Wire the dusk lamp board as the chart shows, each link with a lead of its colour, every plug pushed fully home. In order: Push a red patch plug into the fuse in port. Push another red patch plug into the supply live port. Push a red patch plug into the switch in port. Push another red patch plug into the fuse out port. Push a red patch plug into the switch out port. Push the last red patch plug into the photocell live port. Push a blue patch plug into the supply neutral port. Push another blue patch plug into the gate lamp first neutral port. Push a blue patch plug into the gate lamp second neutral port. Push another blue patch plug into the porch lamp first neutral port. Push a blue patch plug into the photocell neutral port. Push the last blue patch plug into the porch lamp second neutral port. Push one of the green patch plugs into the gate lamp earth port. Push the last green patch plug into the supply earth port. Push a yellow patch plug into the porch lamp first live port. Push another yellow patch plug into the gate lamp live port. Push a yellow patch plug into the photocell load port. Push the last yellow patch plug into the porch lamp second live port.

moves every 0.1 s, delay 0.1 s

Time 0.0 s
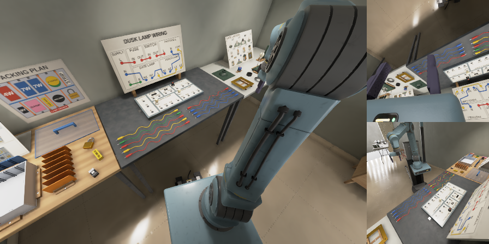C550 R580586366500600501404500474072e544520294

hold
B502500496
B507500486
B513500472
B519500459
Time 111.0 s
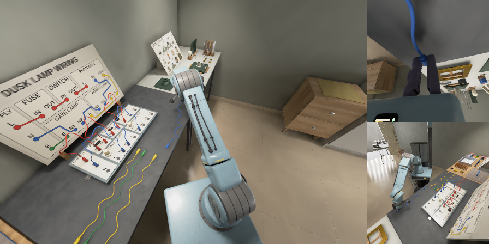C550 R495659438510597521412499548011e505572356

R462491486485509509500
R462492486486508510500
R462493486486508511500
R463494486486508511500
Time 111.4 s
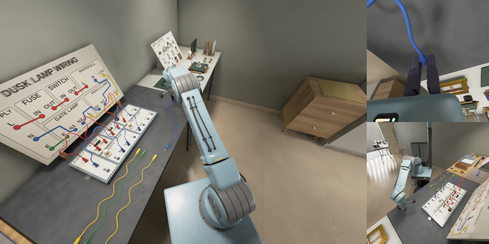C550 R478655431498600499419499559011e503577358

R462495486487508511500
R462495485487508511500
R462495485487509512500
R462496486488509512500
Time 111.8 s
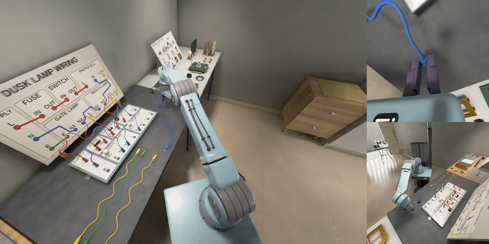C550 R461652424480596480427500569011e501584360

R462495486489508513500
R461496485489508513500
R463497485490508513500
R462497485490508514500
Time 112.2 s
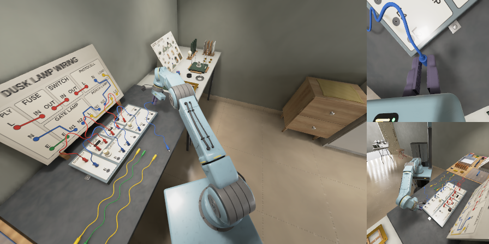C550 R445650418460586468437500578011e499590362

R462497486490509514500
R462498486491509514500
R462498485491508515500
R462499485492508515500
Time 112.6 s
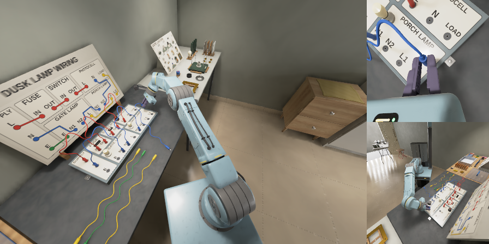C550 R428649411439570463447500585011e498591361

R462501486493508514500
R466502487494508513500e501504502
R473505489495507511500
R481507492496504508500
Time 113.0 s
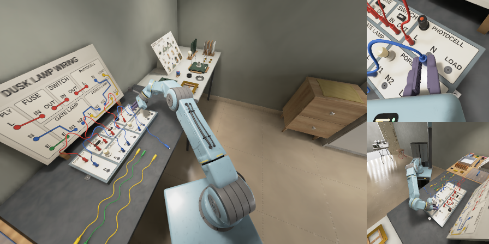C550 R413649405422551464458500591011e497593361

R487508495498502504500
R493506498
R498502499
hold
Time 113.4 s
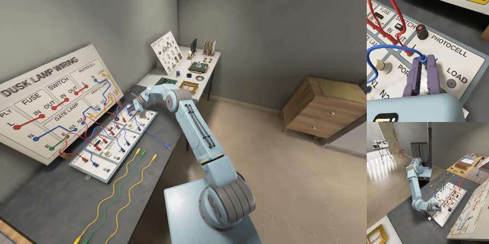C550 R408652403418546465461500592011e496596362

hold
R501503500501500499500
R501506499501500498500
R500507499
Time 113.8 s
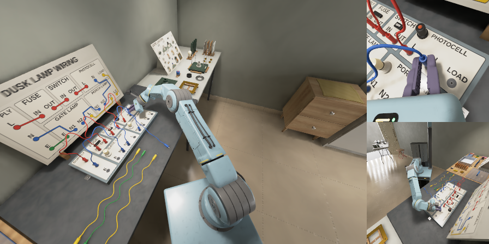C550 R408653403419547465461500592011e496596362

R500507500500500499500
R500507500
R500506500
R500505500
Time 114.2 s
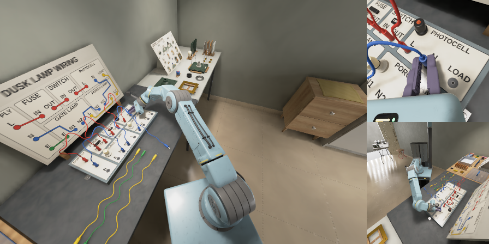C550 R408655403419548465461500592011e495597362

hold
hold
R501508500
R501513500
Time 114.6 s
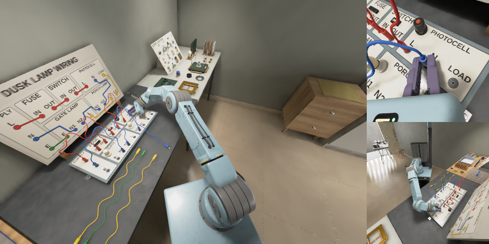C550 R408656403419548465461500592011e495598362

R500515500
R500516500
hold
hold
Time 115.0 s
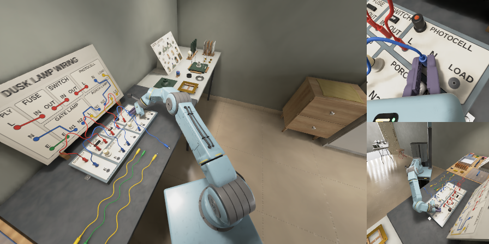C550 R408658403419546465461500592011e495600363

R500506500501500499500
R500502501500500500516
R500501501
hold
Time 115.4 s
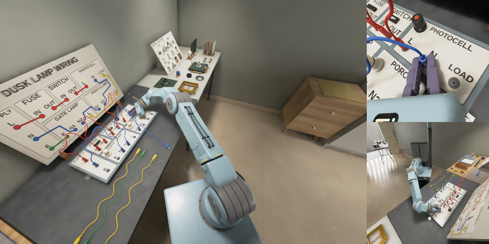C550 R408658403418546465461500592015e495600363

hold
R500499501
R503496505
R508493508
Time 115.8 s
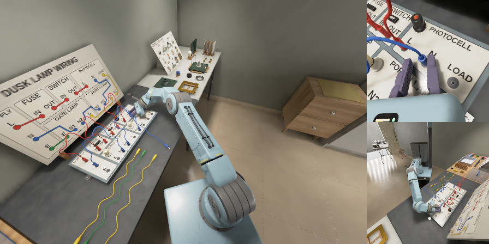C550 R408658403419546465461500592027e495600363

R517490505502503496500
R524488499503506492500
R527488492504508489500
R527494487504510487500
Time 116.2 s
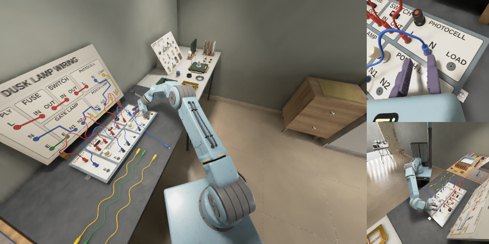C550 R416654404421554472466500594027e499591362

R526496483504511486500
R526497482503511485500
R525498481503511485500
R524499480502511485500
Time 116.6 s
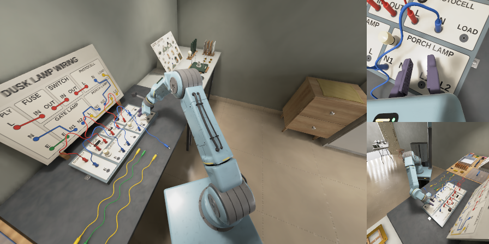C550 R428652397431571488483500598027e503569353

R524500479501511485500
R523500479501511485500
R522500479500510485500
R522501478499510485500
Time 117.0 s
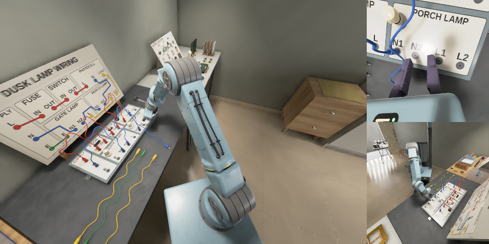C550 R439652388447585500500500600027e499554340

R522502478499511484500
R522502477498511484500
R521502477497511485500
R521502478497511485500
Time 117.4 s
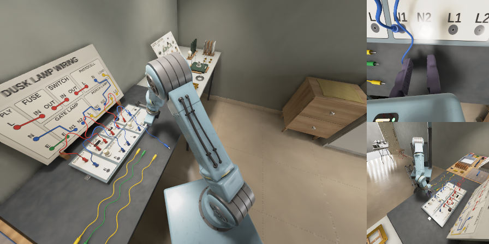C550 R449653378468595505516500599027e492546327

R521503477496511485500
R521503477496511485500
R522504477495511485500
R521504477494511485500
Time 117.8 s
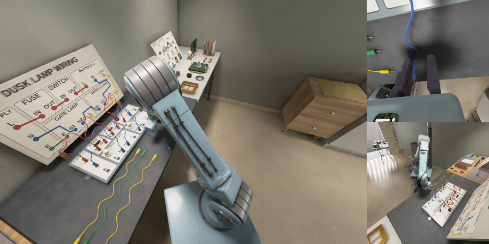C550 R459654368490599504533500595027e483544315

R521505478494511486500
R520506477493511486500
R520506477492511486500
R520507478492511487500
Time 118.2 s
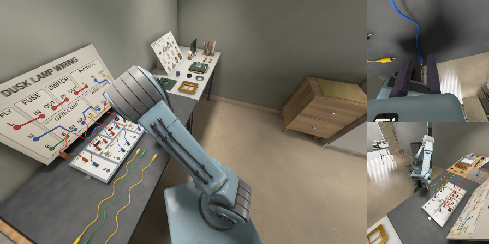C550 R468656358510599494548500588027e476546307

R518508481493509489500
R514509484494508491500
R509510489495506493500
R506510493497503496500
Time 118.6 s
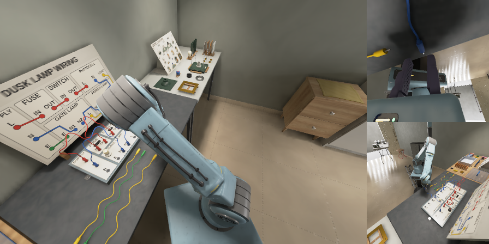C550 R475660350524595482560500580027e470550305

R503506497499502498500
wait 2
R500500500
hold
R499504500500500500497
